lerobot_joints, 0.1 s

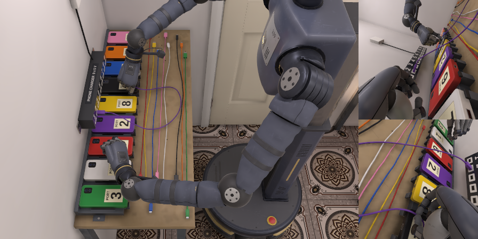R joints 59 31 -79 74 76 -52 -42, 585 -123 46, 12 -22 -97, 21 96 -20, 0, tips 18 38 107, 19 51 108, 7 45 63, -10 43 56, -22 42 51. L joints 31 35 -39 61 136 -48 -135, 632 195 80, 64 -42 -64, 2 85 -53, 1, tips 17 -35 106, 18 -58 108, 6 -43 74, -10 -40 66, -21 -39 59. Torso joints 820. Base. Camera 368 805 1144, 2 -58 -82, -100 -3 0
{"right_j1.pos": 59.0, "right_j2.pos": 30.9, "right_j3.pos": -79.2, "right_j4.pos": 74.4, "right_j5.pos": 75.8, "right_j6.pos": -52.0, "right_j7.pos": -42.3, "right_grip.pos": 0, "right_thumb_x.pos": 18.1, "right_thumb_y.pos": 38.2, "right_thumb_z.pos": 106.5, "right_index_x.pos": 19.1, "right_index_y.pos": 51.4, "right_index_z.pos": 107.9, "right_middle_x.pos": 6.8, "right_middle_y.pos": 45.0, "right_middle_z.pos": 62.6, "right_ring_x.pos": -10.5, "right_ring_y.pos": 43.2, "right_ring_z.pos": 55.7, "right_little_x.pos": -22.0, "right_little_y.pos": 41.8, "right_little_z.pos": 50.9, "left_j1.pos": 31.0, "left_j2.pos": 35.4, "left_j3.pos": -38.6, "left_j4.pos": 61.0, "left_j5.pos": 135.6, "left_j6.pos": -48.3, "left_j7.pos": -134.5, "left_grip.pos": 1, "left_thumb_x.pos": 17.2, "left_thumb_y.pos": -35.3, "left_thumb_z.pos": 106.2, "left_index_x.pos": 18.3, "left_index_y.pos": -58.3, "left_index_z.pos": 107.8, "left_middle_x.pos": 5.8, "left_middle_y.pos": -43.4, "left_middle_z.pos": 73.8, "left_ring_x.pos": -10.0, "left_ring_y.pos": -40.1, "left_ring_z.pos": 65.8, "left_little_x.pos": -21.4, "left_little_y.pos": -38.8, "left_little_z.pos": 59.1, "t1.pos": 819.9, "forward.pos": 0.0, "left.pos": 0.0, "turn_left.pos": 0.0}

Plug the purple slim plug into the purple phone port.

{"right_j1.pos": 58.0, "right_j2.pos": 30.1, "right_j3.pos": -78.2, "right_j4.pos": 72.3, "right_j5.pos": 78.0, "right_j6.pos": -51.5, "right_j7.pos": -43.2, "right_grip.pos": 0, "right_thumb_x.pos": 18.0, "right_thumb_y.pos": 43.2, "right_thumb_z.pos": 103.6, "right_index_x.pos": 20.1, "right_index_y.pos": 46.0, "right_index_z.pos": 104.1, "right_middle_x.pos": 6.8, "right_middle_y.pos": 45.0, "right_middle_z.pos": 62.5, "right_ring_x.pos": -10.7, "right_ring_y.pos": 43.5, "right_ring_z.pos": 55.5, "right_little_x.pos": -21.6, "right_little_y.pos": 41.7, "right_little_z.pos": 51.0, "left_j1.pos": 31.0, "left_j2.pos": 35.4, "left_j3.pos": -38.6, "left_j4.pos": 61.1, "left_j5.pos": 135.6, "left_j6.pos": -48.3, "left_j7.pos": -134.5, "left_grip.pos": 0, "left_thumb_x.pos": 17.3, "left_thumb_y.pos": -35.4, "left_thumb_z.pos": 106.2, "left_index_x.pos": 18.2, "left_index_y.pos": -58.0, "left_index_z.pos": 107.6, "left_middle_x.pos": 5.7, "left_middle_y.pos": -43.5, "left_middle_z.pos": 73.9, "left_ring_x.pos": -10.1, "left_ring_y.pos": -40.2, "left_ring_z.pos": 65.7, "left_little_x.pos": -21.1, "left_little_y.pos": -38.9, "left_little_z.pos": 59.2, "t1.pos": 819.9, "forward.pos": 0.0, "left.pos": 0.0, "turn_left.pos": 0.0}
